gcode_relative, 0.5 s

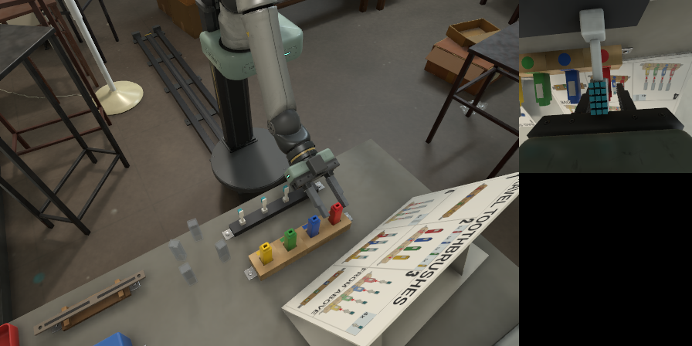R 747 -148 73, 91 0 -41, 0 100 0, 40. Camera 1018 -452 688, -56 27 -78, 50 87 -6

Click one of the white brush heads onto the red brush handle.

G91 G1 X-23.9 Y0.6 Z26.1 A0.2 B10.0 C0.0 S33.5
